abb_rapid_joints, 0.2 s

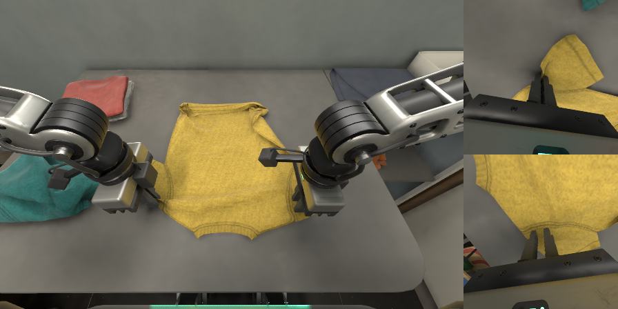R joints 107 41 -122 138 -97 67 5, 277 -140 795, 0 0 -100, 100 0 0, 14. L joints 111 54 -128 139 -97 59 173, 283 165 795, 0 -13 -99, 100 0 0, 4. Torso joints 307. Base. Head 0 53. Camera 114 0 1172, 61 0 -79, 0 -100 0
T_ROB_R: MoveAbsJ [107.1,40.9,-122.3,137.9,-97.0,66.5,4.8], vmax, fine, tool0;
T_ROB_R: g_MoveTo 13.9;
T_ROB_L: MoveAbsJ [110.9,53.8,-128.1,139.3,-97.0,59.5,172.7], vmax, fine, tool0;
T_ROB_L: g_MoveTo 3.5;
Set_torso [307.0];
Set_base [0.0,0.0,0.0];
Set_head [0.0,52.7];

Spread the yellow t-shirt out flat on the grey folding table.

T_ROB_R: MoveAbsJ [106.8,40.9,-122.5,138.0,-97.2,66.5,5.0], vmax, fine, tool0;
T_ROB_L: MoveAbsJ [110.7,53.8,-128.2,139.6,-97.4,59.5,173.1], vmax, fine, tool0;
T_ROB_L: g_MoveTo 5.5;
Set_base [0.0,-0.1,0.0];
Set_head [0.1,52.7];
